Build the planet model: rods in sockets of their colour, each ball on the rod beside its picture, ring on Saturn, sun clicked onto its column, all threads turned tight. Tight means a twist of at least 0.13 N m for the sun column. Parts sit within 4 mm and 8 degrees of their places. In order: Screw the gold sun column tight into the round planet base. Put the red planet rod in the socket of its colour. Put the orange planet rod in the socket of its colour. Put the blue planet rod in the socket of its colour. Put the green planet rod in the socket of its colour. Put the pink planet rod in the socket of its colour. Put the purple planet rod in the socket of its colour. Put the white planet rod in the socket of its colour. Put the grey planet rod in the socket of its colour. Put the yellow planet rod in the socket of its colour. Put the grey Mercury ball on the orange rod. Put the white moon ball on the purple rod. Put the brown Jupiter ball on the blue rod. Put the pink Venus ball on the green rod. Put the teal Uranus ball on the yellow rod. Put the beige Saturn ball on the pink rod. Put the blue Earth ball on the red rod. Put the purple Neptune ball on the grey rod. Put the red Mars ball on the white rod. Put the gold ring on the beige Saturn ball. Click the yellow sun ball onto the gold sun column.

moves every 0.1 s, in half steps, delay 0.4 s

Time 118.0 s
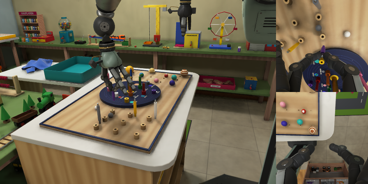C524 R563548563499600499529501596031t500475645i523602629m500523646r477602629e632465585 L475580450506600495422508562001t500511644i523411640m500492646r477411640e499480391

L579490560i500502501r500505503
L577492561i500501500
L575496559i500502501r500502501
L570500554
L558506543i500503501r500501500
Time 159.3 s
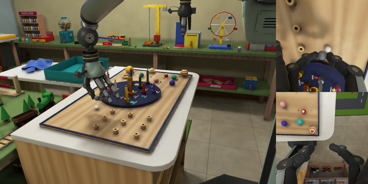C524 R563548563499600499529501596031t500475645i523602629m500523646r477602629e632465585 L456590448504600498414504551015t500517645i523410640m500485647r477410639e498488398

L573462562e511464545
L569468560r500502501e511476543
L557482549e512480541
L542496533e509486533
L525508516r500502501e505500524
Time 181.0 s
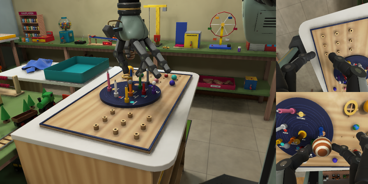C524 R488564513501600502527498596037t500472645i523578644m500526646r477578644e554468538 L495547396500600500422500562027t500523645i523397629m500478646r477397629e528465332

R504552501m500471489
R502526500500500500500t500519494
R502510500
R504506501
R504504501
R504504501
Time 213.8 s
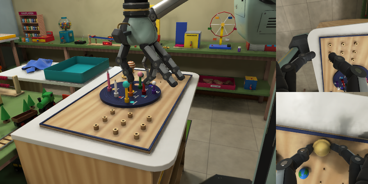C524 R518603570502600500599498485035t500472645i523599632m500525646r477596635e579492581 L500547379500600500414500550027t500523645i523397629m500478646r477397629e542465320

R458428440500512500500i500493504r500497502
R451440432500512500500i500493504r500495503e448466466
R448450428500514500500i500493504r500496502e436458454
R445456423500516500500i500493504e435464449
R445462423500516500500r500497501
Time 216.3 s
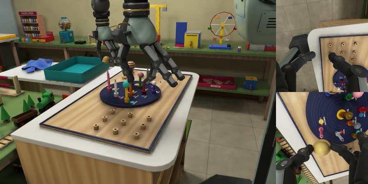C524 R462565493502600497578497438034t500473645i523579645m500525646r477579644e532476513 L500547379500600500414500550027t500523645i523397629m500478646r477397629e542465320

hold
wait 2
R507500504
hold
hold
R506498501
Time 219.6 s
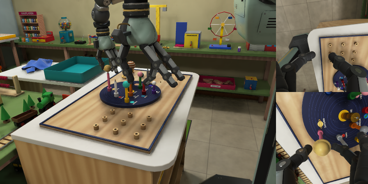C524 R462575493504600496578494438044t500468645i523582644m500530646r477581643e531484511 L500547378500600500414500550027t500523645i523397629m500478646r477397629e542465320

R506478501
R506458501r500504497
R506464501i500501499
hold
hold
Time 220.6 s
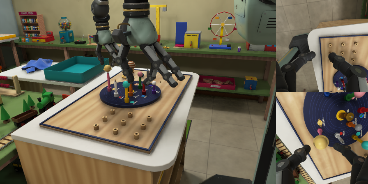C524 R462569493504600496578494438049t500466645i523602629m500532646r477603629e532480512 L500547378500600500414500550027t500523645i523397629m500478646r477397629e542465320

Rt500512500m500488500
Rt500512500m500488500
Rt500503499m500496499
Rt500513495i500496503m500481492r500498502
Rt500502500i500500499m500498500r500500499
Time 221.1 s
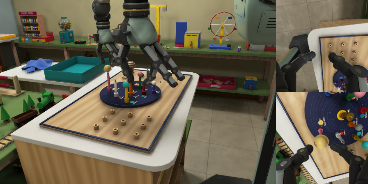C524 R462568493502600497578497438033t500473645i523603629m500524647r477603629e532478514 L500547378500600500414500550027t500523645i523397629m500478646r477397629e542465320

Rt500503501i500501499m500499502
Rt500500502m500505504r500501499
Rt500507498i500500501m500489496r500501499
Rt500499500i500500501m500500501r500503497
Rt500500501m500502501r500504496
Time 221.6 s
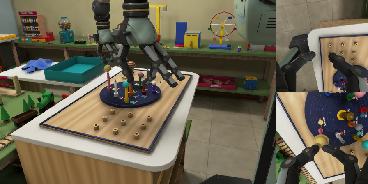C524 R462568493502600497578497438006t500485643i523600631m500508643r477602630e532478514 L500547378500600500414500550027t500523645i523397629m500478646r477397629e542465320

Rr500504496
Ri500501499r500503498
hold
Rr500504496
Rr500502498
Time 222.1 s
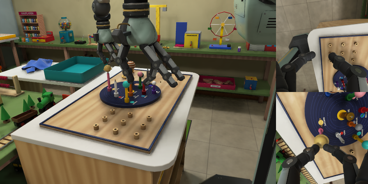C524 R462568493502600497578497438008t500485644i523602630m500511646r477599632e532478514 L500547378500600500414500550027t500523645i523397629m500478646r477397629e542465320

hold
hold
R504504501
R504508501
R504512501
R503512503
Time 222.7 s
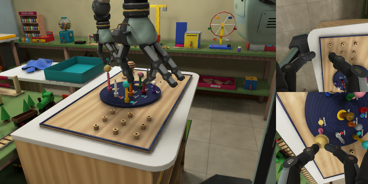C524 R462568493502600497578497438010t500485645i523601631m500513647r477603629e532478514 L500547378500600500414500550027t500523645i523397629m500478646r477397629e542465320

R505512503
R505512503
R506514501
R506514501t500501499
R506514501
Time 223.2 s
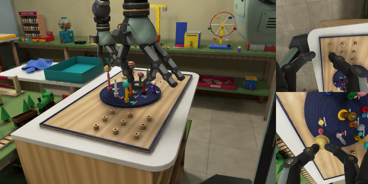C524 R462570493502600497578497438011t500485645i523601630m500513647r477603629e532480514 L500547378500600500414500550027t500523645i523397629m500478646r477397629e542465320

R506514501m500498499
hold
R506512501t500500501
Rt500502500i500501499m500492497r500499501
Rt500503499i500499501m500490496r500496504
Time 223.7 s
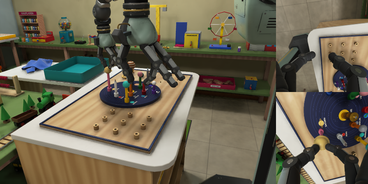C524 R462572493501600497578497438011t500486644i523601630m500515647r477603629e532481514 L500547378500600500414500550027t500523645i523397629m500478646r477397629e542465320

R506508501t500502499m500492497r500496503
R506496501t500501500m500498499r500499500
R504484501t500499500i500501499m500501500r500502498
R504484501r500504497
Rt500498501m500503501
Rt500497501i500502498
Rm500501500
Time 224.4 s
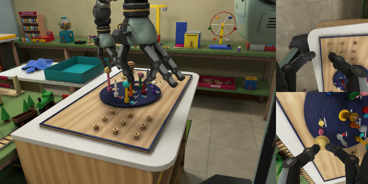C524 R462572493501600498578497438011t500486644i523600631m500515646r477599632e532481514 L500547378500600500414500550027t500523645i523397629m500478646r477397629e542465320

R505496505t500496501i500503497m500501500
R513480515t500494501i500504496m500505500
R522464529t500491500m500508500
R539466555t500490500i500503497m500510500e524458571
R555478577t500492500m500507500e534458591
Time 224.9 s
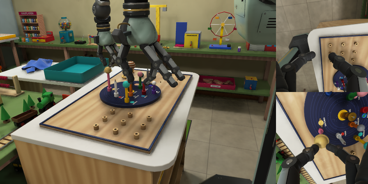C524 R462570493502600497578497438014t500484644i523599632m500516647r477603629e532480514 L500547378500600500414500550027t500523645i523397629m500478646r477397629e542465320

R563490587e539474596
R563500589i500503498e542486591
R561506587
R562512585i500504496
R562516585i500502498
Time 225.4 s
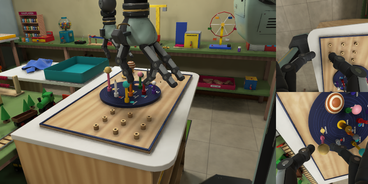C524 R469564504501600498578497438033t500474645i523599632m500525647r477603629e537471530 L500547378500600500414500550027t500523645i523397629m500478646r477397629e542465320

R560522584498500498500
R556532582
R555542579
R551556570
R542568560
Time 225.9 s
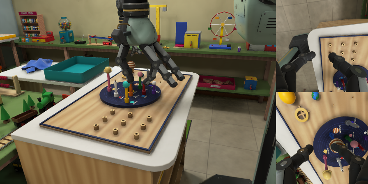C524 R486566528501600498578497438037t500472645i523602630m500527647r477603629e551469555 L500547378500600500414500550027t500523645i523397629m500478646r477397629e542465320

R532576544
R522578529
R513564515e495544503
R505544505e492534498
R502520500
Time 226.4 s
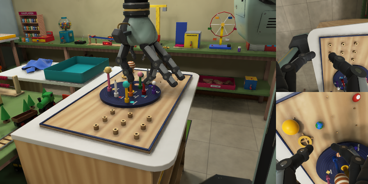C524 R499580548502600497578496438037t500472645i523602629m500527647r477603629e563476569 L500547379500600500414500550027t500523645i523397629m500478646r477397629e542465320

R502504498
hold
hold
hold
hold
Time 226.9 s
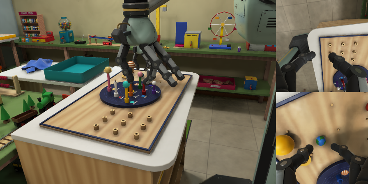C524 R502595552503600497578496438037t500472645i523602629m500527647r477603629e563485571 L500547379500600500414500550027t500523645i523397629m500478646r477397629e542465320

R500498500
R498498500
hold
hold
hold
R504516501
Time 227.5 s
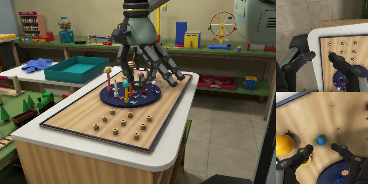C524 R502595552502600497578496438037t500472645i523602629m500527647r477603629e563485571 L500547379500600500414500550027t500523645i523397629m500478646r477397629e542465320

R504532501
R504534501
R500526500
R502518500
R502510498
hold
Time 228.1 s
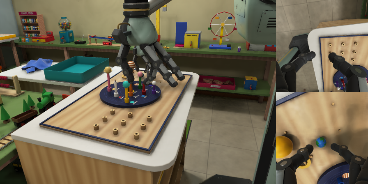C524 R502598552503600497578496438037t500472645i523602629m500527647r477603629e562487570 L500547379500600500414500550027t500523645i523397629m500478646r477397629e542465320

R502500500
hold
hold
Rt500502500m500498500
Rt500505500m500495500
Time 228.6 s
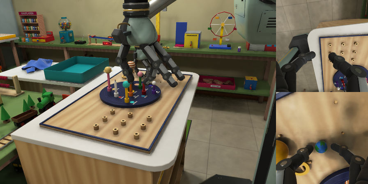C524 R502603552502600497578496438037t500472645i523602629m500527647r477603629e561490569 L500547379500600500414500550027t500523645i523397629m500478646r477397629e542465320

hold
Rt500505500m500495500
Rt500505500m500495500
Rt500505500m500495500
Rt500505500m500495500
Rt500502499m500496498
Rt500506498i500497503m500490496r500498502
Rt500509496i500494505m500484493r500494505
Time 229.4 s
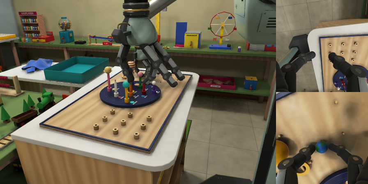C524 R502603552502600497578496438027t500477645i523602629m500521647r477603629e561490569 L500547379500600500414500550027t500523645i523397629m500478646r477397629e542465320

R502494498t500511496m500484494r500492506
R502470498t500511496i500494505r500493506
R503444497i500494505r500494505
R504420482i500493505r500493505
R504406464i500493505
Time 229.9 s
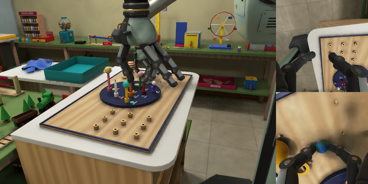C524 R502603552502600497578496438021t500479645i523599632m500518646r477599632e561490569 L500547379500600500414500550027t500523645i523397629m500478646r477397629e542465320

R504410444
R505424427i500495503r500496502e486460481
R504440413i500497502r500495503e477464473
R504454403e470472467
R506466397i500498501r500495502
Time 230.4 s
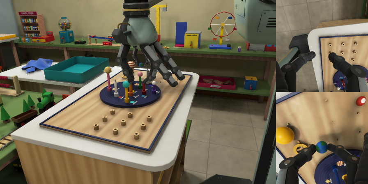C524 R502584546502600497578497438021t500480645i523590639m500518646r477589640e564482571 L500547379500600500414500550027t500523645i523397629m500478646r477397629e542465320

R506474397
R506482395
R504486393i500498501r500496502e455486443
R504492393e453476431
R506498395e456482429
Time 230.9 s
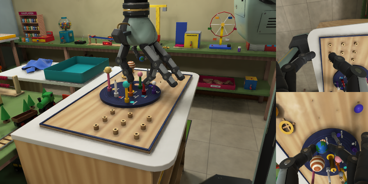C524 R502572524502600497578497438021t500480645i523586642m500518646r477584643e559473564 L500547378500600500414500550027t500523645i523397629m500478646r477397629e542465320

R507508399
R506518415
R504528444
R502532472
R502524490
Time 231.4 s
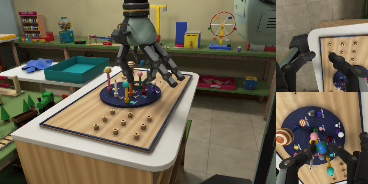C524 R504569491503600497578496438021t500480645i523584643m500518646r477578645e547469548 L500547378500600500414500550027t500523645i523397629m500478646r477397629e542465320

R504514499i500498501
R503506503
R503502503
hold
hold
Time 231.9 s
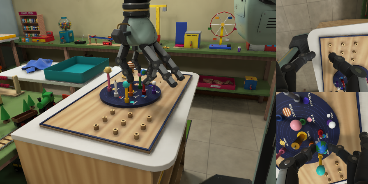C524 R504576480503600497578496438021t500480645i523584643m500518646r477578645e540474539 L500547378500600500414500550027t500523645i523397629m500478646r477397629e542465320

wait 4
R503498503
hold
hold
hold
R502516502t500516494m500477491r500501499
R501532504t500519492m500473488
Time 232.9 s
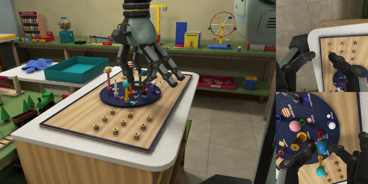C524 R504577480503600497578496438021t500480645i523582644m500518646r477578645e540474539 L500547378500600500414500550027t500523645i523397629m500478646r477397629e542465320

R501530504
R502520502i500499500m500473488r500499500
R502510500r500499500
R504506501
R504506501i500498501
hold
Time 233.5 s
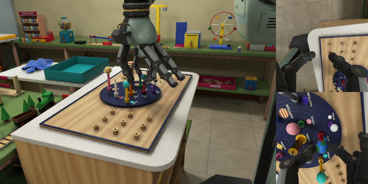C524 R504582481503600497578496438020t500480644i523582644m500518646r477578645e539478539 L500547378500600500414500550027t500523645i523397629m500478646r477397629e542465320

R502502502
R502502502
hold
hold
R504506501t500527487m500461478r500502500
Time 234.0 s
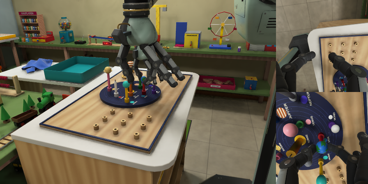C524 R504584481503600497578496438020t500480644i523579645m500518646r477577645e539479539 L500547378500600500414500550027t500523645i523397629m500478646r477397629e542465320

R504510501t500531483m500456471r500501500
R503512503t500532483i500499500m500455471
R503514503
R504514501t500531483
R504514501
hold
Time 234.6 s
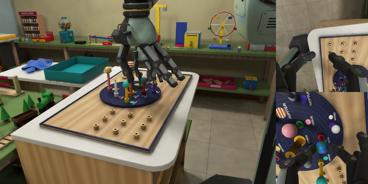C524 R504585481503600497578496438019t500481644i523579645m500518646r477579645e539480539 L500547378500600500414500550027t500523645i523397629m500478646r477397629e542465320

R503514503
Rm500454470r500499500
hold
Rt500524489m500463480
R503506503t500508497m500486495r500501500
R502498502t500499500m500500501
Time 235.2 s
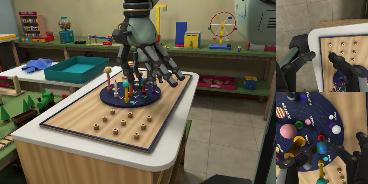C524 R504586481503600497578496438018t500482643i523578645m500518646r477578645e539481538 L500547378500600500414500550027t500523645i523397629m500478646r477397629e542465320

R502498500
R502498500m500500499
Rt500499500m500500499
R503494503t500498500m500502500
R503476503t500492500i500508496m500507500r500508496
R507460506t500490500i500516491m500508500r500515491
R530464525t500493501i500517490m500506500r500516490e518474528
